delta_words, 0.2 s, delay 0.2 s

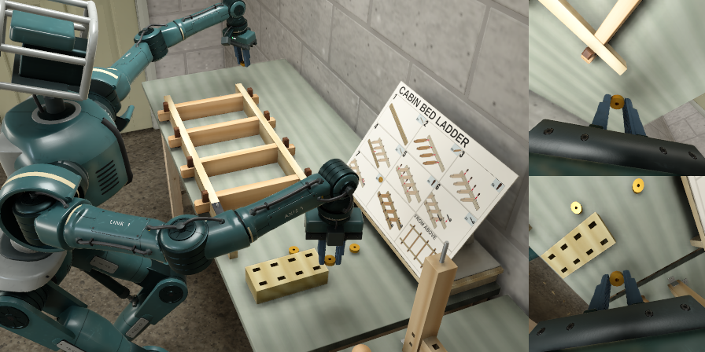R 137 831 813, 0 100 0, 100 0 0, 23. L -71 830 1753, 13 98 15, -77 0 63, 22. Base. Camera 964, 0 60 80, 100 0 0

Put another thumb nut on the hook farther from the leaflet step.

R right 0 tipaway 0 close 22 L up 1 tipaway 0 close 22 B530443605
